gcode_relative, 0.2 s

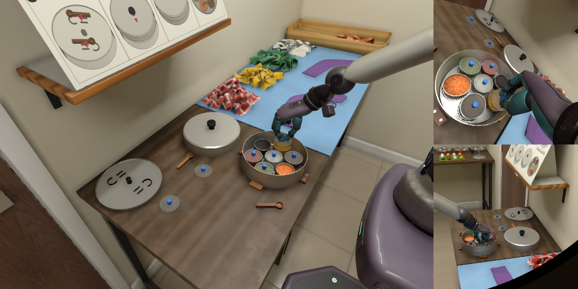R 423 -193 916, 1 3 -100, 93 37 2, 3, tips 15 37 124, 24 55 126, 6 55 125, -10 42 56, -22 42 51. Base. Camera 226 444 1465, 44 -60 -67, -82 -57 -3

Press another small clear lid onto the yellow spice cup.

G91 G1 X0.2 Y-0.2 Z-11.2 A0.1 B-0.1 C0.0 S0.0
